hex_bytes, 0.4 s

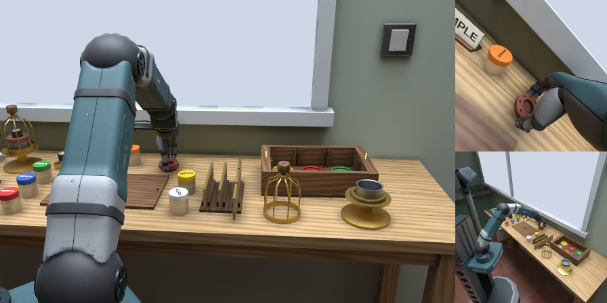R -177 496 1129, 0 100 0, 6 0 100, 54, tips 15 11 125, 24 80 126, 7 81 125. Camera 516, 0 38 92, 100 1 0

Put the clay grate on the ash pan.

8008008008008008009EE80D8AB7E67F57B97F58007BC7EA
